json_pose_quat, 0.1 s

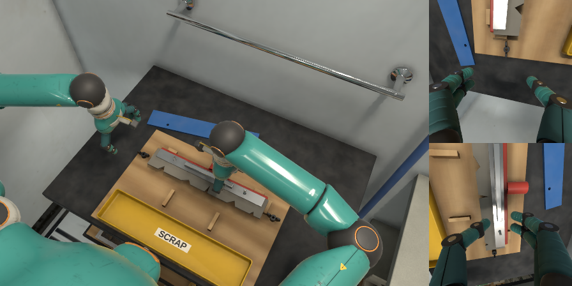R 464 -46 105, 16 7 -99, 99 3 16, 34, tips 0 -26 146, 12 25 147, -12 25 146. L 439 258 116, 22 3 -98, -98 -3 -22, 92, tips 0 55 146, 12 -54 147, -12 -54 147. Base. Camera 81 -226 916, 47 26 -84, 48 -87 0
{"right": {"position": [0.464, -0.046, 0.105], "rotation": [0.034, 0.692, 0.716, 0.079], "gripper": 0.034, "thumb": [0.000, -0.026, 0.146], "index": [0.012, 0.025, 0.147], "middle": [-0.012, 0.025, 0.146]}, "left": {"position": [0.439, 0.258, 0.116], "rotation": [0.085, -0.716, 0.690, -0.069], "gripper": 0.092, "thumb": [0.000, 0.055, 0.146], "index": [0.012, -0.054, 0.147], "middle": [-0.012, -0.054, 0.147]}, "base": [0.000, 0.000, 0.000]}

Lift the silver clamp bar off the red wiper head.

{"right": {"position": [0.467, -0.008, 0.095], "rotation": [0.010, 0.700, 0.714, 0.026], "thumb": [0.000, -0.026, 0.145], "index": [0.012, 0.026, 0.147]}, "left": {"position": [0.437, 0.269, 0.130], "rotation": [0.110, -0.707, 0.693, -0.089], "thumb": [0.000, 0.056, 0.146]}}
